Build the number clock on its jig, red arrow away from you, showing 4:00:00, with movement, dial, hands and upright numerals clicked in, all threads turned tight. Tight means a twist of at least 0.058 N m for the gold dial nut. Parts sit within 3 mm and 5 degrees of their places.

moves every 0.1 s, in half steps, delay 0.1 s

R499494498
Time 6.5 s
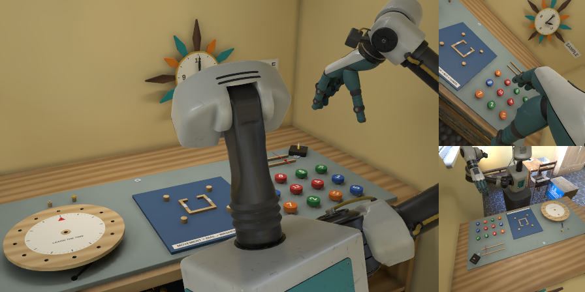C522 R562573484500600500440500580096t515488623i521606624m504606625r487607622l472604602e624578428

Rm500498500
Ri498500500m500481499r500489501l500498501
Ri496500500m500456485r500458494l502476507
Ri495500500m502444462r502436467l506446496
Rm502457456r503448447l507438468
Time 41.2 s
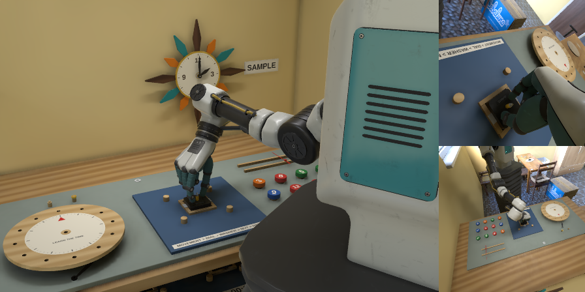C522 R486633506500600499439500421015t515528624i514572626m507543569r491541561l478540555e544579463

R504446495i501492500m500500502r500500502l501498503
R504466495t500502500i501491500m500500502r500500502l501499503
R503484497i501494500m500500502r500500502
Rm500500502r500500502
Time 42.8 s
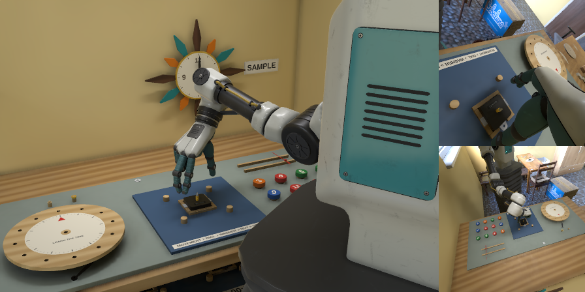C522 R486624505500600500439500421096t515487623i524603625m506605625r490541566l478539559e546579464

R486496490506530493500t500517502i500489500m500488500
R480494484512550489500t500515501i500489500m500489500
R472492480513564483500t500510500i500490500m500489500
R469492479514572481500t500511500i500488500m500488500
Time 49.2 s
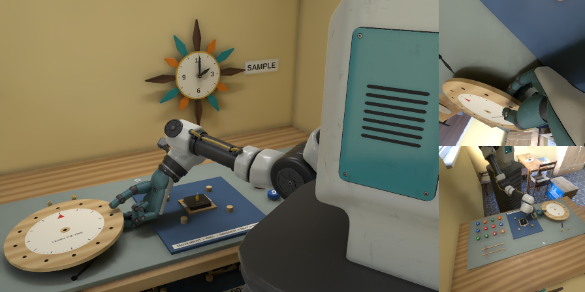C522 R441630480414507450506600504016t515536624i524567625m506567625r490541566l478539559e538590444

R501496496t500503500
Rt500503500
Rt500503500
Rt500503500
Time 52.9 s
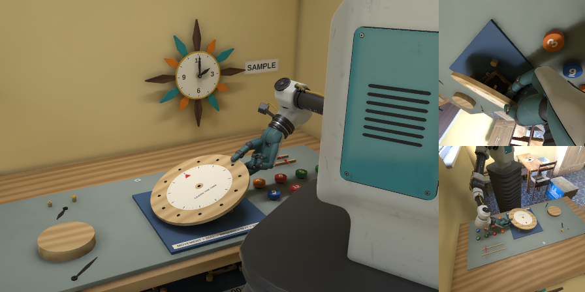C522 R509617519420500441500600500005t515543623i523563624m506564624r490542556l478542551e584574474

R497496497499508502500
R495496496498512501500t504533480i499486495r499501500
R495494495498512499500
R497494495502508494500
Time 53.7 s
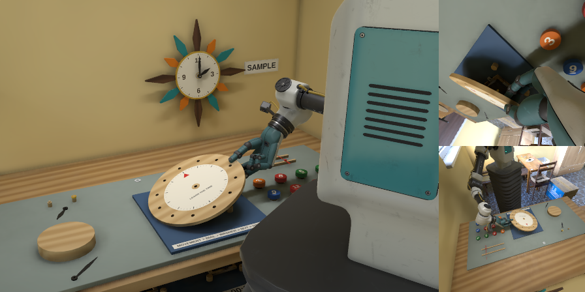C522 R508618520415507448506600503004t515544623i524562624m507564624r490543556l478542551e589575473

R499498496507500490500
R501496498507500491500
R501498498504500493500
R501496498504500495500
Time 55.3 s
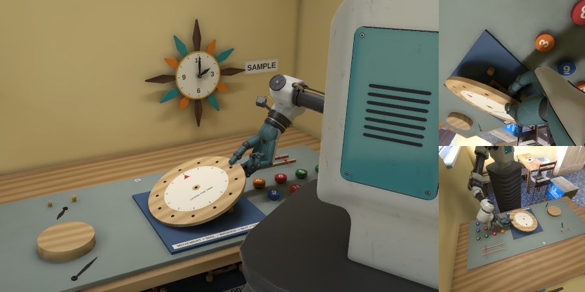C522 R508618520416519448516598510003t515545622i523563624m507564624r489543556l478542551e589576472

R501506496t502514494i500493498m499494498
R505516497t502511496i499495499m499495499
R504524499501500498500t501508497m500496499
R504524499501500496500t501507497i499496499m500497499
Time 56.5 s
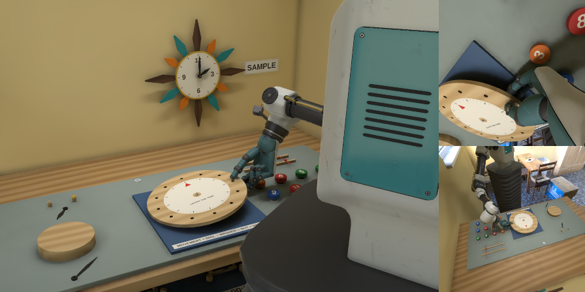C522 R509629520420532450527595517006t515544622i524565625m506565625r489543556l478542551e585580469

hold
hold
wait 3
R502496501
hold
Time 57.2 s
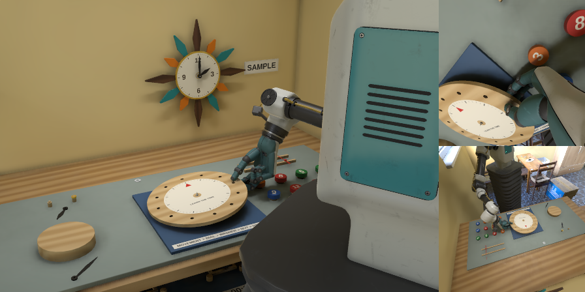C522 R510630520420534450529594518006t515544622i523565625m506565625r489543556l478542551e585580469

R502496499
hold
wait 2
R497500497504500495500t500501500i500499500m500499500
R493502494505500489500t501500500i500499500m500499500
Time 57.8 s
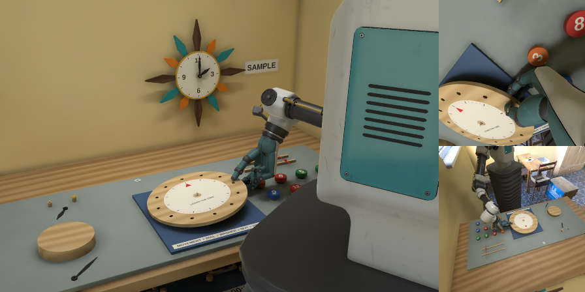C522 R510630520420534451529594518006t515544622i523565625m506565625r489543556l478542551e585580469

R491504493509500484500t500498500i500502500m500502500
R492506492512500480500t500496500i500503500m500503500
R493506494514500479500t500497500
R495506495514500479500t500498500
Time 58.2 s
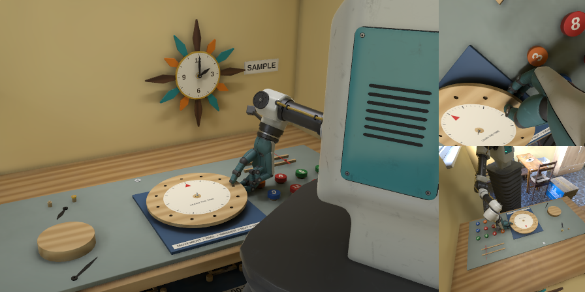C522 R509632520425546453540589524012t515541623i523568625m506568625r489543556l478542551e582582467

R501504498
R508504502504500495500i500499500m500502500
R527498514i500496500
R542488522501500498500i500495500m500504500
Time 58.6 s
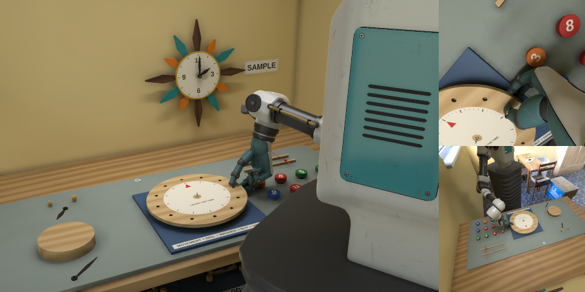C522 R510634520429555456547584529012t515540622i523568625m506567625r489543556l478542551e579584465

R529466514507498490500
R503448497512498480500t500494501m500497500r500499502l500499501
R474454480518498474500t500491501i500501500m500496500l500498504
R458474472519498470500t500491501r500498506l501497504
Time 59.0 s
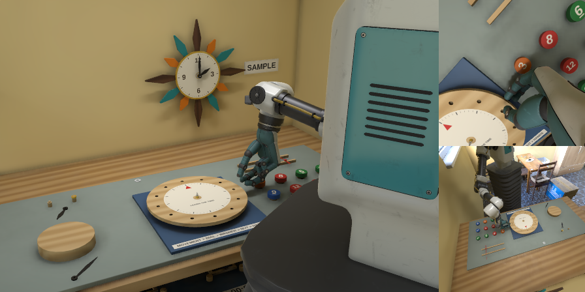C522 R514628523434563458553578533013t515538623i523563625m506568625r490542557l478541551e581582467

R451488467520496466500t500493501m500498500r500499504l501499505
R450490469522496467500
R452490470522498467500r500500502l500500502
R455492469522498467500r500500502l500500502
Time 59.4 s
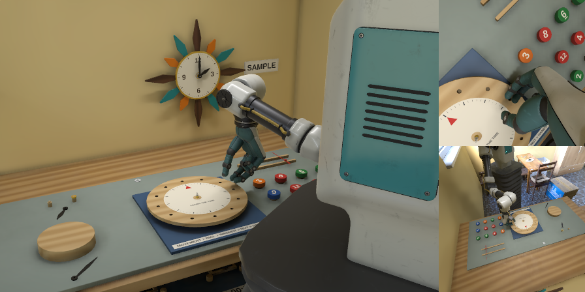C522 R506626518451581468568559544021t515529624i523565625m506565625r490541562l478540557e565589460

R453492466522498467500
R453492466522496467500t500499500r500500502l501500502
R453490468522498467500r500500502
R453492468522498467500
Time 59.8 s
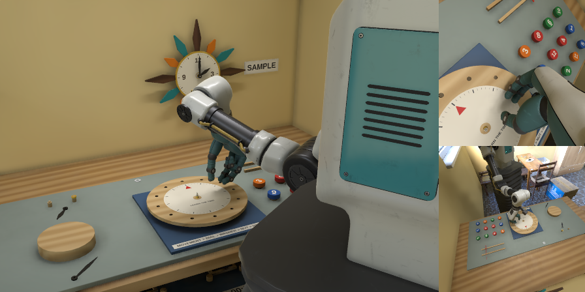C522 R497625512471594480578535552022t515529624i523565625m506565625r490541564l478539559e545590449

R453492468524498467500r500500502
R455492469523496469500r500499501
R462492473520496472500
R469492477517498478500
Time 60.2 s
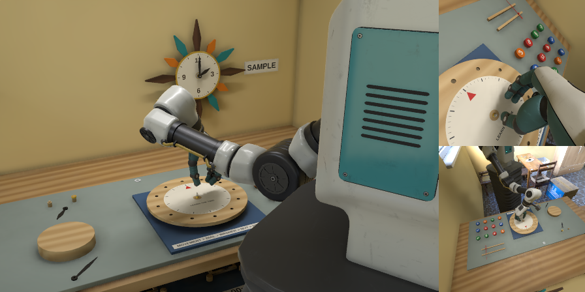C522 R489625507492600494581510557022t515528624i523565625m506565625r490540566l479539559e529587440

R483494485
R494496492505500495500
hold
hold
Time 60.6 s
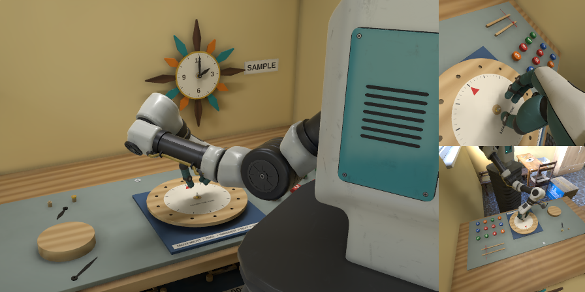C522 R486624505501600500581499558022t515528624i523565625m506565625r490540566l479539559e524585436

hold
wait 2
R501498498
hold
hold
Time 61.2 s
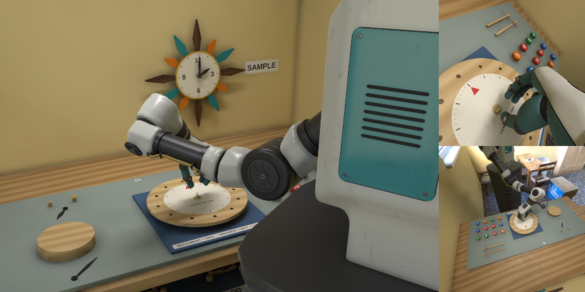C522 R486625505500600500581500558022t515528624i523565625m506565625r490540566l479539559e524585436

hold
Rt500499501i500502501
Rt500491502i500512503m499493496
Rt500477502i497527502m499479476
Rt500466499i495534498m500478459
Rt500468497i494528496m501487462
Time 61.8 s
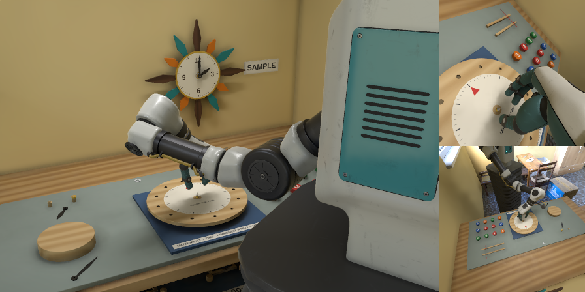C522 R486625505500600500581500558032t515520626i523577628m505556618r490540566l479539559e524585436

Ri494516496m501499475
Rm500500488
Rm500500493
hold
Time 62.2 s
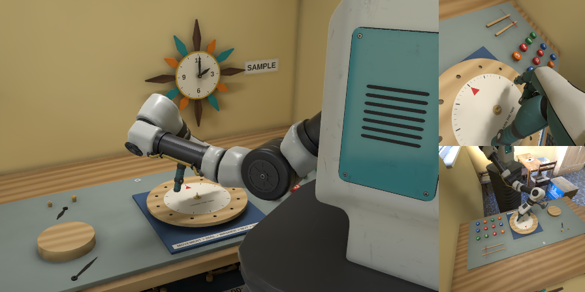C522 R486625505500600500581500558071t515488623i516606624m506544578r490540566l479539559e524585436

R499498496t500511502i500489502
R499502496i500489502
R501504496t500514501i500488501
R501504498t500510496i500495499
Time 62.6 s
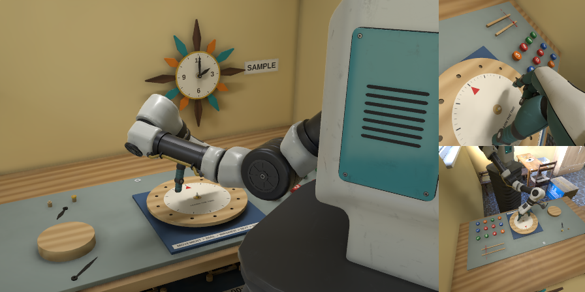C522 R486625505500600500581500558058t515496625i515595627m506543574r490540566l479539559e524585436

R501504498t500509493
R501506498t500510486i500494490
R501508496t501510485i500491485
R501508496t502511488i501490483
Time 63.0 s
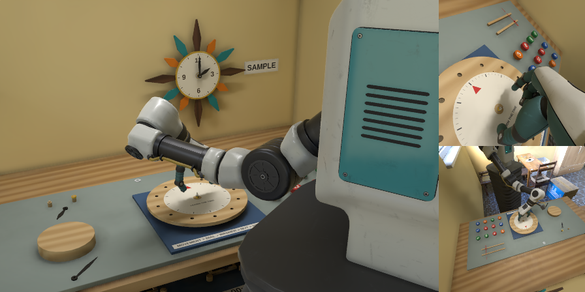C522 R486627505500600500581500558041t515509618i515588625m506543574r490540566l479539559e524585436

R501506498t501512494i501491489
R501506498t500508498i501490496
R501506498i501490499
R501508496t501500500i500495500
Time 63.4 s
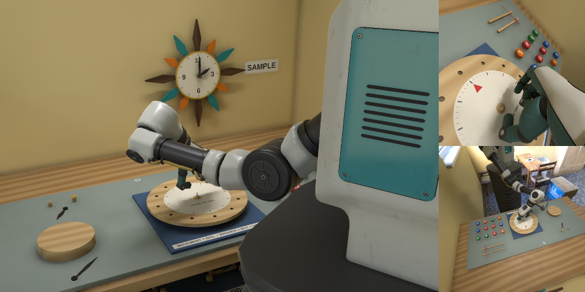C522 R486629505500600500581500558021t517523607i516574608m506543574r490540566l479539559e524585436

R501508496t500499500i500497500
R501508496
R501506498t500503500
R501506498t500501499i500497499
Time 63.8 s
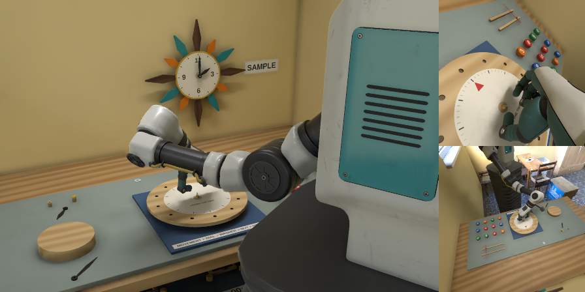C522 R486631505501600500581500558018t517523607i517569608m506543574r490540566l479539559e525585436

R501506498t501503500i500499500
R501506498t500501499i500497499
R501508496t500501500i500501500
R501506496
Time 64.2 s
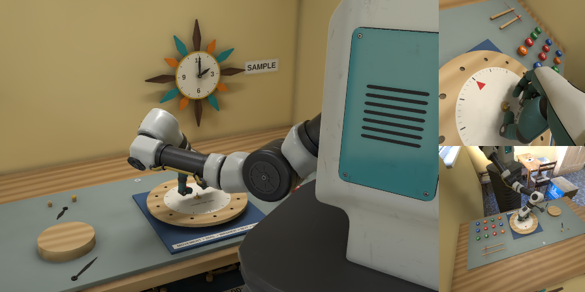C522 R486633505500600500581500558015t517526606i517567608m506543574r490540566l479539559e525585436

R501506496
R501504498
R501504498
R501502498
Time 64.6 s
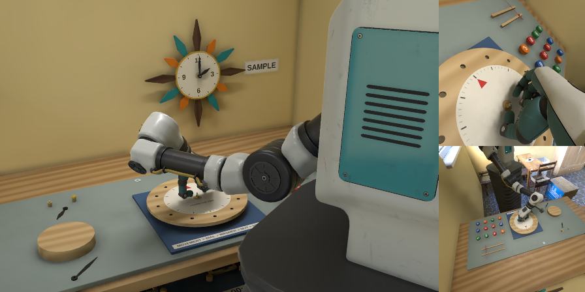C522 R486635505501600500581500558015t517526606i517568608m506543574r490540566l479539559e525585436

R501502498
hold
hold
hold
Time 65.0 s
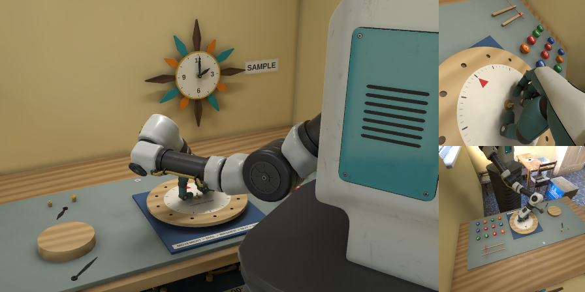C522 R486636505500600500581500558015t517526606i517568608m506543574r490540566l479539559e525585436

R499502496
R499508496
R499512496499500502500
R499510496
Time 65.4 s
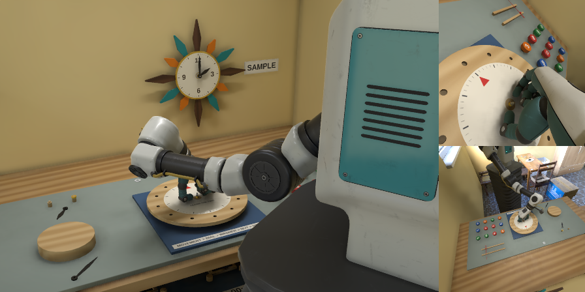C522 R486637505501600500581500558015t517526606i517568607m506543574r490540566l479539559e525585436

R499514496
R499518496
R499518496t501501500i500499501
R501518496t501504500i501496500m500500497r500501498l500500498
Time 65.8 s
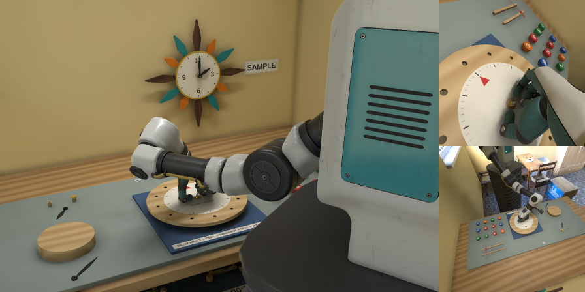C522 R486638505499600501582500558015t517526605i517568606m506543574r490540566l479539559e525585436

Rr500500497
Rm500500497l501500497
Rm500500497r500500497
R501508496m500500497r500500497l501501498
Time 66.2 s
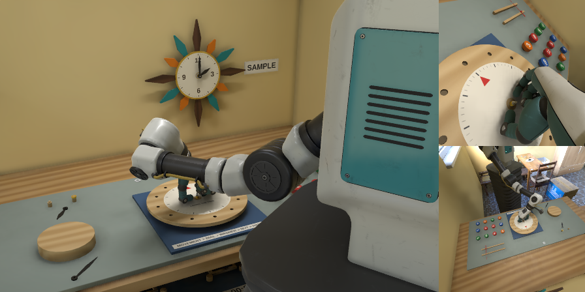C522 R486638505499600501582500558013t517527605i518567606m506543571r490540563l479539557e525585436

R501496496t501503500m500500497l501500498
R501478496t501503500i500497500m500500497r500500497l500500498
R499454496500500500500i500498500m500500497l500500498
R499438496t500496502i499503502m500500506r500500505l500500504
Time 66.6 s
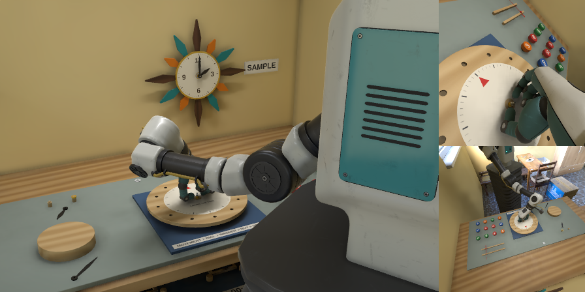C522 R486636505500600500581500558008t518530605i518564606m506543567r490540560l479540554e525586436

R502436494m500500506
R501452496m500500506
R501474498m500501503l500500502
R501490498r500500501
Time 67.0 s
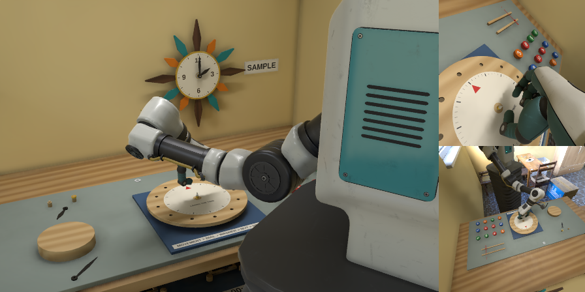C522 R486626505499600500581501558014t517527607i517567608m506543573r490540565l479539558e525585435

Rm500500501
Rl500500501
B501501501
B506504507
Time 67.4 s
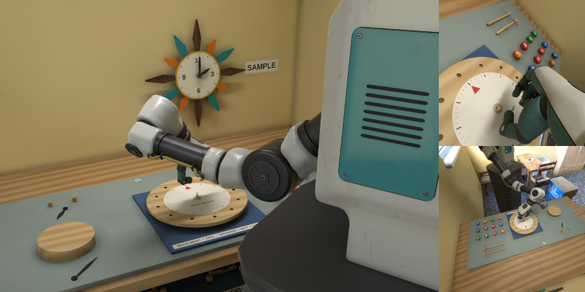C522 R486625505499600500582500558014t518526607i517568608m506543574r490540566l478539559e524585436

B515509519
B526515532
B534520541
B539523546
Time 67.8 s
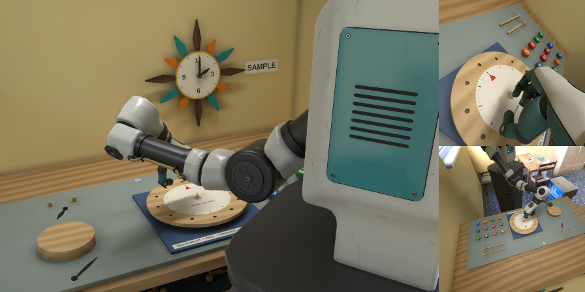C522 R470625500499600500578501563014t518526607i517568608m506543574r490540566l478539560e515585434

B538523546
B534521541
B525515531
B514509518
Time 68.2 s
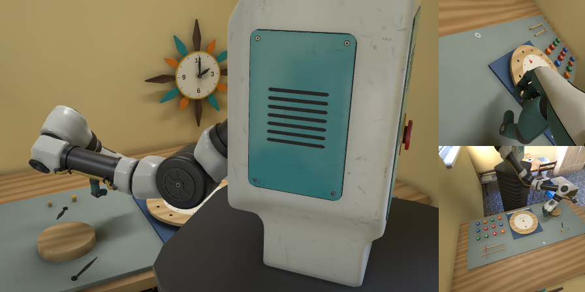C522 R434626490500600500569500572014t518526607i517567608m506543574r490540566l478539560e489585430

hold
hold
hold
hold
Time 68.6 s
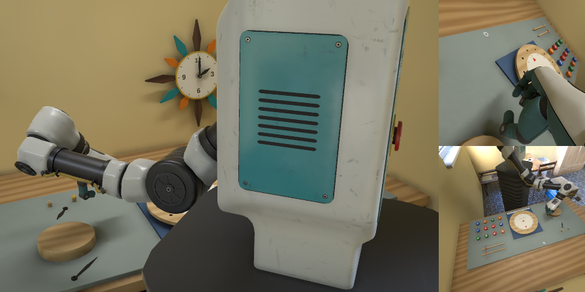C522 R432625488499600500568501574014t518526607i517568608m506543574r490540566l478539560e483586428

hold
hold
hold
hold
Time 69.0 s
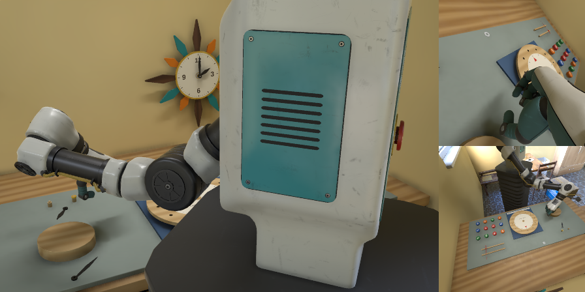C522 R430626488500600500568500574014t518526607i517567608m506543574r490540566l478539560e483585428

hold
hold
hold
R504498528500484500500
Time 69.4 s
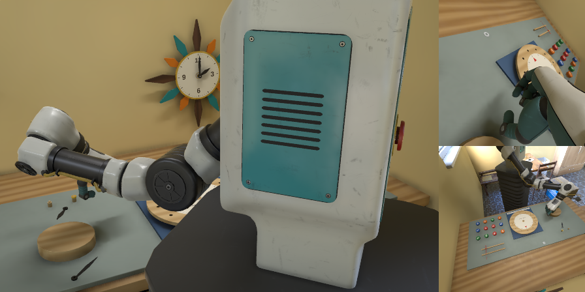C522 R431625488499600500568501574014t518526607i517568608m506543574r490540566l478539560e483585428

R512500560500468500500
R520502591500454500500
R523502602500448500500
R523500608502444501500
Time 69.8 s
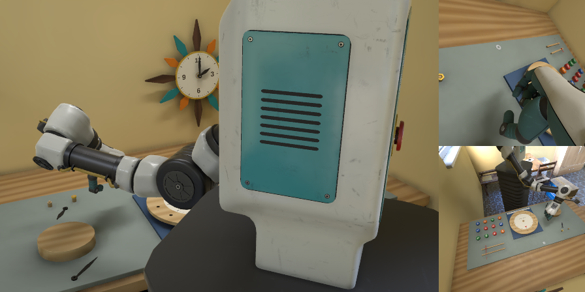C522 R433626501500600499549501587014t518526607i517567608m506543574r490540566l478539560e487587434

R521502608502444501500
R520502605502444501500
R521502608500444500500
R522504606500444500500
